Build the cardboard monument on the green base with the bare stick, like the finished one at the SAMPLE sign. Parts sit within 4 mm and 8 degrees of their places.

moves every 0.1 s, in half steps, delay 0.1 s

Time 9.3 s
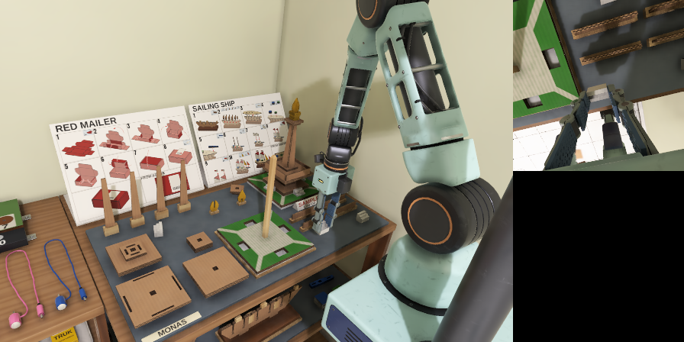C528 R553642451499600502580500560035e553494408

R405494435501500512500
R410500440501500512500
R423506447502500510500
R440512460502500508500
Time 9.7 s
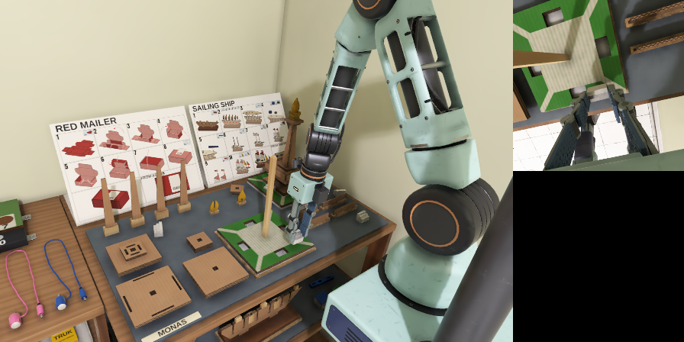C528 R534642438492600504580504559035e550491401

R463516474
R481514488499500504500
R491508496
hold
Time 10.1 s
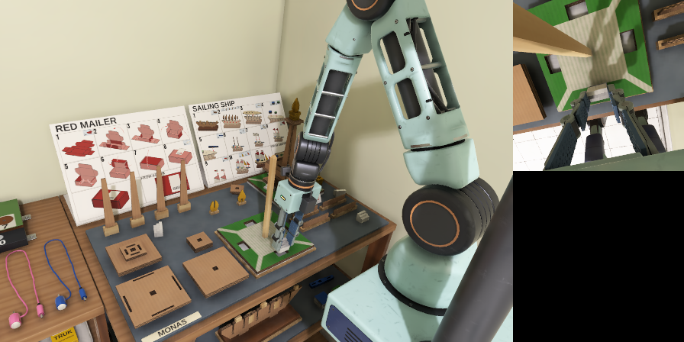C528 R529645434489599504580506559035e549492403

hold
hold
hold
R500504500
R500508500
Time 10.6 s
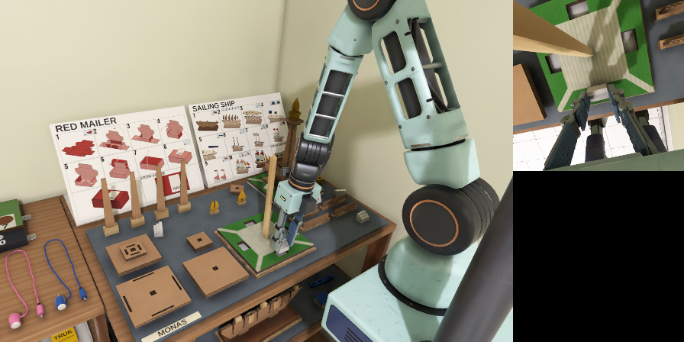C528 R529645434489599504580507559035e549493404

R502508501
R502506501
R502504500
R502502500
